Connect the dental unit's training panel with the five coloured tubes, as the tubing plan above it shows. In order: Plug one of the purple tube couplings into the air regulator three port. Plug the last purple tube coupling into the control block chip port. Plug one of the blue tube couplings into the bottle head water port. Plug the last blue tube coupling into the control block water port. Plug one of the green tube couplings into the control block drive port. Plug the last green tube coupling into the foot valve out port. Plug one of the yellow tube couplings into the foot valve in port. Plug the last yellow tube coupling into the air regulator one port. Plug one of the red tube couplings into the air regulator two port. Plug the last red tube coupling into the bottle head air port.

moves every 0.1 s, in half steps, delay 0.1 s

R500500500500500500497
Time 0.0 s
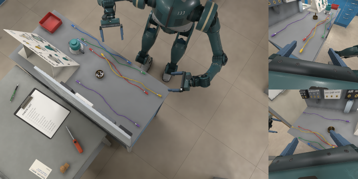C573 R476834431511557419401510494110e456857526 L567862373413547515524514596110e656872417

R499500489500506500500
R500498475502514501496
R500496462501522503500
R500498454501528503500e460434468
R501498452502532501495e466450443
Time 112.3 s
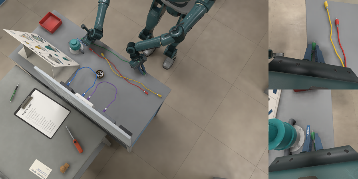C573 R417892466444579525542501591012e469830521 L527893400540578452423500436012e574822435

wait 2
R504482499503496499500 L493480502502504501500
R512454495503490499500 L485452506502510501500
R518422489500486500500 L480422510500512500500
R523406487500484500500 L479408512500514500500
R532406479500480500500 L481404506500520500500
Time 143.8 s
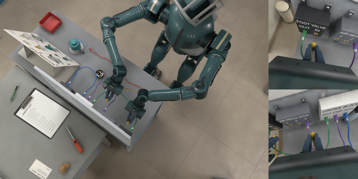C573 R469847341464579450419500558012e471808441 L501857309464579450419500558012e595800341

R500500500
hold
hold
L500500500
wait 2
L496500494
L490500486
L488502484
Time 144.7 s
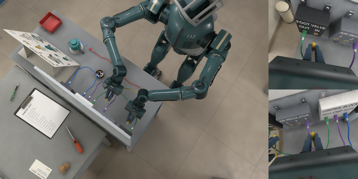C573 R469847341464579450419500558012e471808441 L501856308464579450419500558012e594801341

L488502484
L490500486
L491498489
L491500489
L491500489
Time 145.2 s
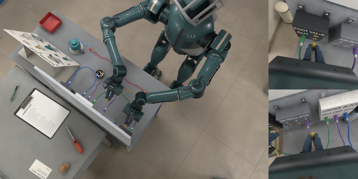C573 R469847341464579450419500558012e471808441 L498857304464579450419500558012e590803343

L493500489
L492500487
L488500484
L487500481
L489500482
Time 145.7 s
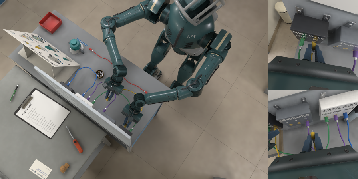C573 R470847341464579450419500558012e471808441 L497857303465580451419500558013e588804345

hold
L497500495
L501500498497500503500
L502500501
L503500503
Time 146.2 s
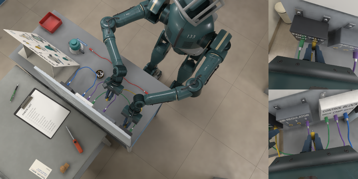C573 R469847341464579450419500558012e471808441 L496857302464579450419500558012e589804344

hold
hold
L503500503500500500516
hold
hold
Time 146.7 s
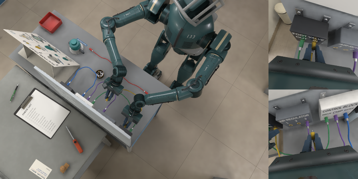C573 R469847341464579450419500558012e471808441 L496857302464578450419500559022e590804344

hold
L501496503
L507478511
L517458520
L539444521500498500500
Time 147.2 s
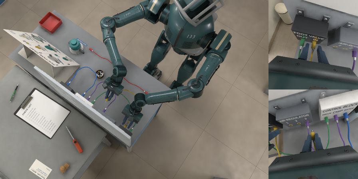C573 R469847341464579450419500558012e471808441 L498854304464578450419500558028e592800342

R506502496 L564442517501494498503
R528510473 L583454504503490499500e576454474
R550518451 L595470493502488501503e584462475
R560522439 L600482484500488500500
R560524438 L598488483501488498500
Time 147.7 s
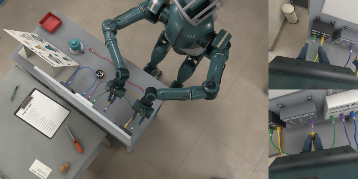C573 R476850334464579450419500558012e477810431 L518842305467578447415500552034e612790336

R546528437 L585490485503490499500
R528528440 L565490488501492498500
R513518460 L536496493
L511500499500498500503
R500500500
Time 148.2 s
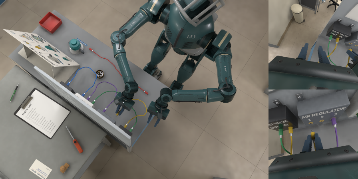C573 R485856320464579450419500558012e487812420 L534839302471579445412500547034e625788333

R499500502 L500500500
hold
hold
hold
hold
R494500494
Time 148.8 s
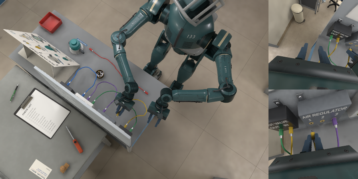C573 R485856320464579450419500558012e487812420 L534839302471579445411500546037e625788333

R488500486
R487500483
R488500486499500502500
R490500486
R491500489
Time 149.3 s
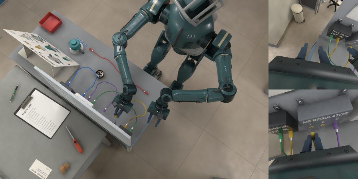C573 R482856317464579450419500558012e489813417 L534839302471579445411500546037e625788333

R491500489
R491500489
R491498489
R490498486
R487498483
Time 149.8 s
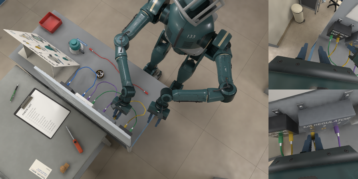C573 R481856314464579451419500558012e492813415 L534839303471579445411500546037e625788334

R485498482
hold
hold
R493498496
R496498499
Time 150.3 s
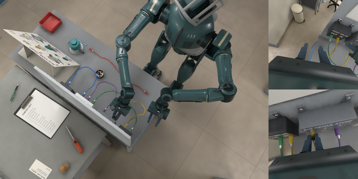C573 R480856313465580451419500558012e493813414 L534839303471579445411500546037e625788333

R499498502
R501498503
hold
hold
R501498503500500500516
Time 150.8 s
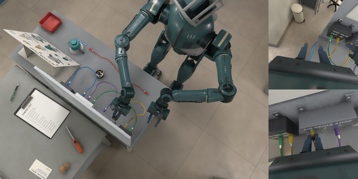C573 R480856313464579450419500558012e492813415 L534839302471579445411500546037e625788333

hold
hold
hold
R504488508 L499500508
R511466518 L498502525500496500500
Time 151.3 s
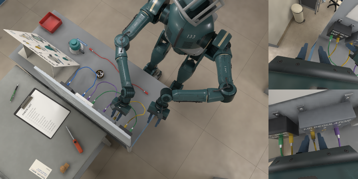C573 R480856314464579450419500558028e491812416 L534839302471579445411500546037e625788333

R510452539500504500500 L495502542500492500500
R496456570500514500500 L494504557500490500500
R483466591500520500503 L492506565500488500503
R471480602501522498500 L492506565500488500500e467486510
R466490605501524498503e447486571 L494508565500488500500e465484512
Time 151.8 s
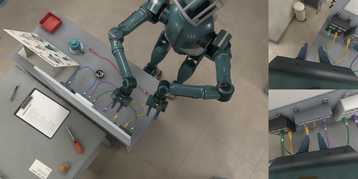C573 R479845330459578454425500566031e479807429 L533840316476579443408500539040e619786335

R463494606500526500500 L494508565500488500500
R463496606500526500500 L494506563500488500500
R462500605503526499500 L494506563501488498500
R460500603503528499504 L494508565501488498503
R460500605502528501500 L492510565500486500500
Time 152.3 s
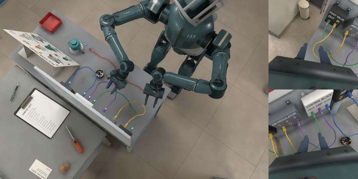C573 R470844359450579464442500582037e468806449 L531842333483579441404500528040e608784339

R462502605500526500500 L492512563500486500504
R460504605500526500500 L494516563500486500500
R460506605503528499504e485500579 L494520563500484500500
R460506605503530499500e491498579 L495524561500482500500
R460510605500530500500e494502582 L493528559500480500500e448512531
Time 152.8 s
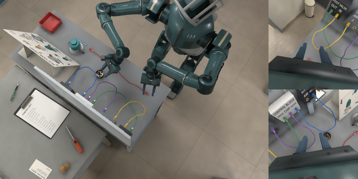C573 R460844387443579478464500593041e463806470 L530846351491578439401500514044e594785345

R462514605500528500500e499508586 L495534555500480500500
R462516605502528501503 L495536549500480500500
R462524603503530499500 L497546543502478501500
R461530599500532500500 L495548534500476500500
R465540596500532500500 L498554527500478500500
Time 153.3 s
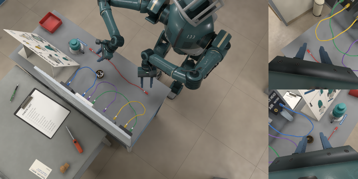C573 R450849415439579494491500600044e465809493 L529857364503579438400500494044e581793353

R467554588502532501500 L499554523500478500500
R473568577502534501500 L498554518500478500500
R476580566500534500500 L499554516500478500500
R480586556500530500500e505508510 L499552516500478500500
R485576546500526500500e503506505 L499544515500482500500
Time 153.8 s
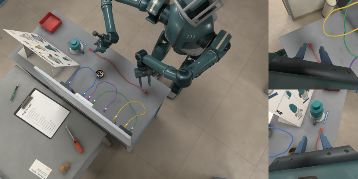C573 R442867436440579513521500598044e468813503 L528872370517579440404500473044e573803359

R490554530500518500500 L499532510499488502500
R494530517500510500500 L500520506501494503500
R498512506 L501508503502498501500
hold
hold
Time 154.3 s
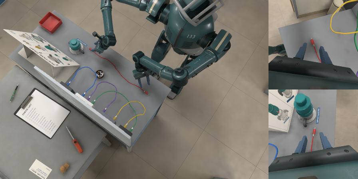C573 R440877442442579520533500594044e468814503 L528878372521579442406500465044e572807361

hold
R488514505500506500493 L504514489500500500496
R477530507500512500484 L508530475500500500490
R470542509500512500500 L510542470
R472544510500510500495 L509542471
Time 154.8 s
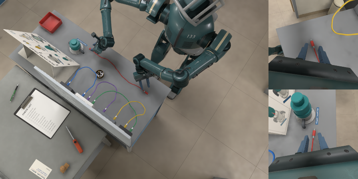C573 R436883443443579524539500592028e468815501 L530883367522579442406500465034e573810359

R479540508500508500500 L507538479
R488532505500504500500 L504532487
R493524502 L502526492
R495520503 L503520497
R497516501 L503514499
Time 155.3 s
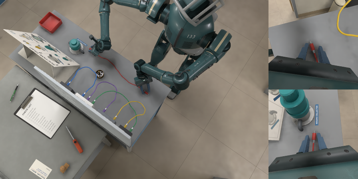C573 R432891445444579526542500591026e467818498 L531891364522579442406500465034e574814358

R499512502 L501510498
L499506497
hold
hold
R500504500501500498473 L498502499500500500466
hold
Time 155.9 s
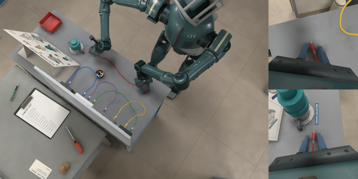C573 R432892445444579526543500591026e467818498 L531893364521579442406500465032e574815358

L500502500
hold
hold
hold
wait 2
R504478499502496501500 L495482503500502500500
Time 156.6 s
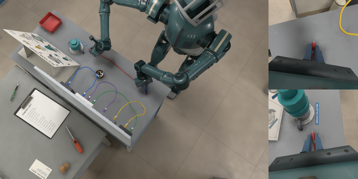C573 R432892445444579526542501591012e467818498 L531893364521579442406500465012e574815358

R511450493502492501500 L491460508500504500500
R518420485500488500500 L486436510500506500500
R521408482500484500500 L485426514500510500500
R521404469500480500500 L481422513500512500500
R520410458501474498500 L480422508499512497500
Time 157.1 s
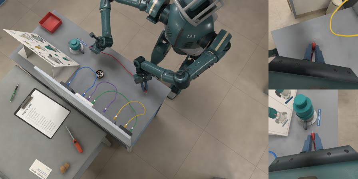C573 R436875441441578520532500595012e468814503 L528879366517579441404499471012e574805358

R519422443501470498500 L478422495501516498500
R515436433500466500500e490484474 L476426484500522500500
R514448425500464500500e489484469 L474434469500524500500
R512456424500464500500e489490469 L475444460500526500500
R513464422500464500500e488492465 L475452454500528500500
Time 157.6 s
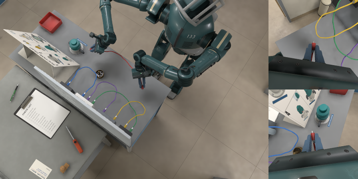C573 R440856424439579501502500600012e466810497 L521859362507579439401500489012e578793355

R511468421500464500500e493492464 L478460453500530500500
R509470421498464499500e493490462 L479464449500528500500
R509474421498464499500e494492460 L479470447499528502500
R509476421500464500500e494492460 L477472446499528502500
R509478421500464500500e495492463 L478474444500528500500
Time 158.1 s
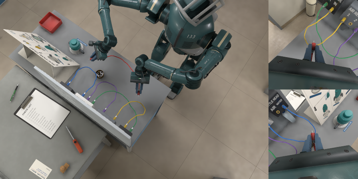C573 R443848403442579481469500595012e464808486 L515849349490579439401500516012e587788349

R509478421500464500500 L481474443500528500500
R509478421500464500500 L480476445500528500500
R509476421498464499500 L480476445500528500500
R509478421498464499500 L480476445500528500500
R509478421500464500500 L480476445500530500500
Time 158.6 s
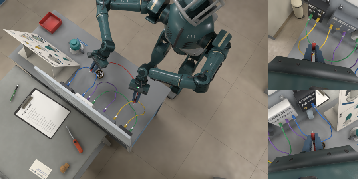C573 R445841381452579463439500579012e463806474 L509842334475579444409500541012e595787344

R508478423500464500500 L479478447500528500500
R509482434498470499500 L483482455500524500500
R506486449497478501500 L486484464500518500500
R502492473499488502500 L494490481499510502500
R501496492500496500500 L497496495
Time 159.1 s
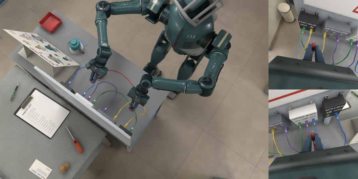C573 R447837364463579451420500560012e464805464 L505837322463579451420500560012e600788341

hold
hold
hold
hold
B500498500
B500492500
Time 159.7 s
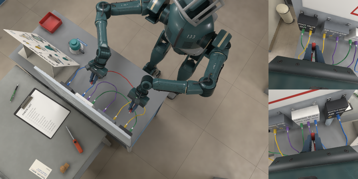C573 R447836364463579451420500559012e464805465 L505836322462579451420500560012e600788341

B500485500
B500477499
B500472499
B500469499
L500500500 B500469500
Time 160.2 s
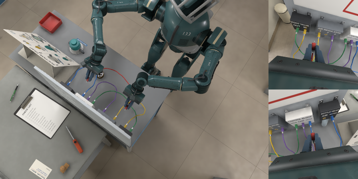C573 R438837370463579451420500560012e454805472 L496837328462579451420500561012e589788348

B500471500
B500475500
B499481499
B499489499
hold
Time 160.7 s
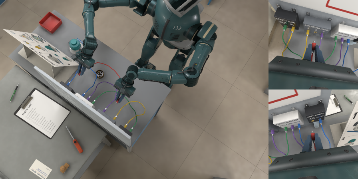C573 R427837379463579451420500560012e444805480 L484837337462579451421500561012e580788356

hold
hold
hold
hold
hold
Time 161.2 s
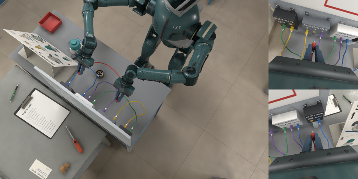C573 R427837379463579451420500560012e445805480 L485836337462579451421500561012e580788356

hold
hold
R496520492 L496520494
R490542484 L490544486
R483564474 L484568478
R481570469500498500500 L480574472
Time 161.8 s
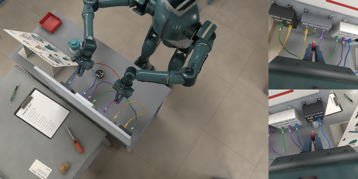C573 R425844376463579451420500560012e445808477 L482845334462579451420500561012e578793355

R479560468 L478564470
R479544468 L476546469
R481526473 L481528473
R487514481 L487516481
R492504491 L495506490
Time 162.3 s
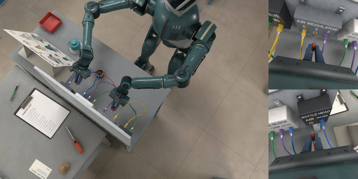C573 R420855368464579451420500559012e447813470 L477857327462579451420500561012e572801357

hold
R500500500
hold
hold
R496500492 L494498492
R490500486 L488498484
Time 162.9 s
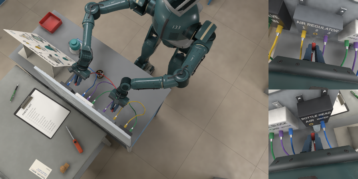C573 R419855368464579451420500559012e447813469 L477857326462579451420500561012e571802357

R488502484 L487500483
R488502486 L488500484
R490500486 L489500488
R491498489 L491500489
R493500489 L493500489
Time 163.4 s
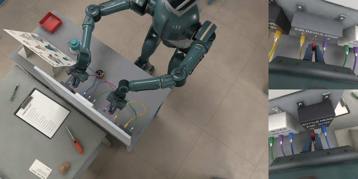C573 R416856364464579451420500559012e448813464 L474857322462579451420499561012e568804360

R493500489 L493500489
R491500489 L491498489498502499500
R490498486 L488498486
R488498484 L487498483
R487498481 L485500480
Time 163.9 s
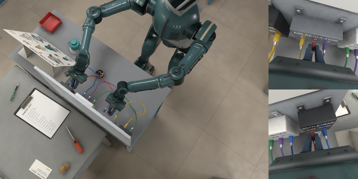C573 R415856362464580452420500559012e450813461 L473857320464580452421501561012e565805362

R487498481
R488498484
R496498494 L494498494
R498498499 L497498497
R502498501 L500498500
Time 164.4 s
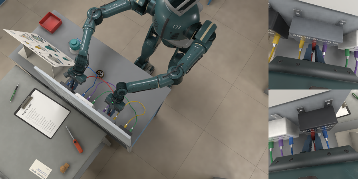C573 R414856361464580451420500559012e450813461 L472857319463579451421501561012e565805362

R501498503497500501500 L499498502
L499498502499500502500
R501498503
hold
hold
R503498503500500500516 L501498503500500500516
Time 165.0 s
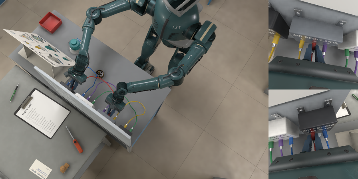C573 R414856361463579450420500559012e449814462 L472857319463579451421500561012e566805361

hold
R501498503
hold
R503490503 L503492503
R510470514 L510472514
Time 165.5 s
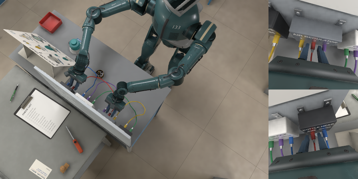C573 R415855362464579450420500559028e449813462 L472856320463579451421500561028e566804361

R518450529 L522450524
R524436543 L533436534
R524434554500500500507e484468556 L543434541500500500507
R524438562e486466563 L553438545
R524446569501500498507e487476565 L559446544502500501510e558450483
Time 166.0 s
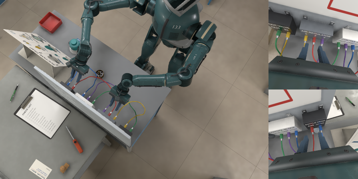C573 R421839374463578450420500559035e445806475 L482840329462578451421500561035e578792356

R525450573 L561450545
R522454568501500498504 L558454540501500498503
R517464556 L550464535
R511476537 L531478523
L514492509
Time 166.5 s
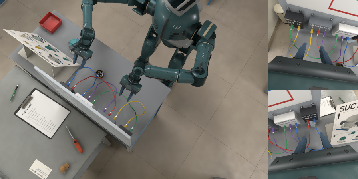C573 R426828390464578450419500559046e444803490 L496829339462578451421500561046e590783353

R501500503502500501500
R498502499
hold
hold
hold
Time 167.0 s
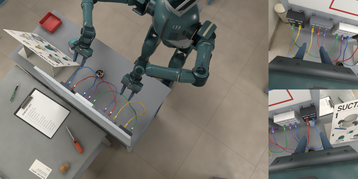C573 R426828390463579450419500559046e444803490 L496829339462579451421500561046e590783353

hold
hold
hold
hold
hold
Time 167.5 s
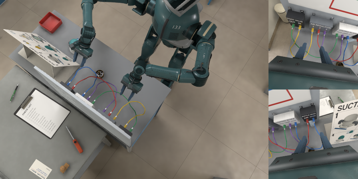C573 R426828390463579450419500559046e444803490 L496829339463579451421500561046e590783353

done
